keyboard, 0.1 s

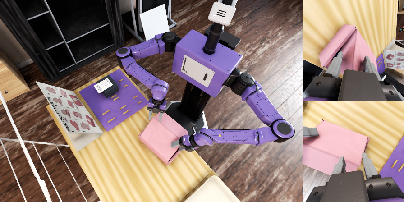R 39 983 447, -8 93 -37, -98 -1 20, 47. L 166 1060 306, -58 81 -1, -81 -58 10, 57. Base. Camera 2000, 2 87 50, 100 -2 0

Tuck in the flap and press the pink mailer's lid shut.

R> d9 r1 s1 i2 q7 j5 L> x1
